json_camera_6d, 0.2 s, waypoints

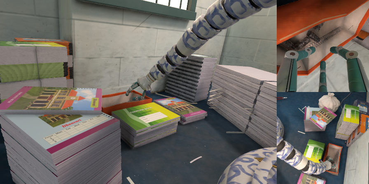R -46 15 1079, -73 60 34, -66 -74 -11, 47, tips 0 -32 146, 27 16 147, -28 16 147. Camera 480, 9 -94 -33
{"arm": {"position": [-0.046, 0.015, 1.079], "rotation": [-0.185, 0.305, -0.934, -0.661, -0.742, -0.111], "gripper": 0.047, "thumb": [0.000, -0.032, 0.146], "index": [0.027, 0.016, 0.147], "middle": [-0.028, 0.016, 0.147]}}

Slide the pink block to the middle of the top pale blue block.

{"arm": {"position": [-0.047, -0.011, 1.063], "rotation": [-0.180, 0.303, -0.936, -0.665, -0.738, -0.111], "gripper": 0.048, "thumb": [0.000, -0.032, 0.146], "index": [0.026, 0.016, 0.146], "middle": [-0.027, 0.016, 0.147]}}
